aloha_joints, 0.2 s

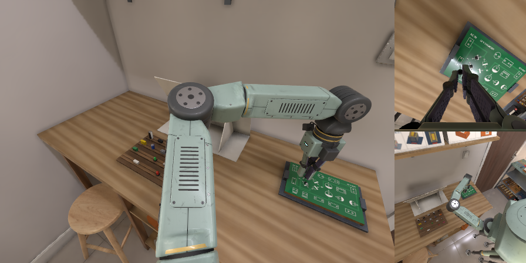R joints -9 110 89 99 70 88 -91, 602 -341 93, 0 0 -100, 4 -100 0, 8. Torso joints 619. Base. Camera 242 1 540, 78 1 -62, 1 -100 0
[-0.159, 1.921, 1.558, 1.721, 1.218, 1.532, -1.592, 0.06, 0.619, 0.000, 0.000, 0.000]

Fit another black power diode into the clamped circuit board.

[-0.012, 1.921, 1.613, 1.573, 1.216, 1.521, -1.747, 0.00, 0.618, 0.000, 0.000, 0.000]
